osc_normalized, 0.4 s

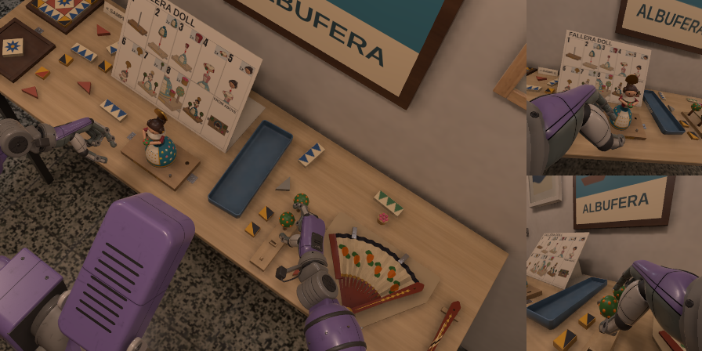R 582 -101 92, 25 64 -73, 89 15 43, 43, tips 15 5 125, 15 84 126, 6 43 74, -10 40 66. L 439 351 153, 18 -69 -70, -97 -26 0, 18, tips 16 -24 124, 15 -70 125, 7 -43 74, -10 -40 66. Base. Camera 65 -292 1383, 40 22 -89, 58 -81 6

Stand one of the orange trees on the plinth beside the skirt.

[0.019, 0.045, -0.053, -0.005, -0.004, 0.001, 0.22, 0.000, 0.013, 0.000, 0.000, -0.035, 0.000, 0.000, 0.000, 0.000, 0.000, 0.000, 0.000, 0.000, 0.000, 0.000, 0.000, 0.000, 0.000, 0.63, 0.000, 0.000, 0.000, 0.000, 0.000, 0.000, 0.000, 0.000, 0.000, 0.000, 0.000, 0.000, 0.000, 0.000, 0.000]
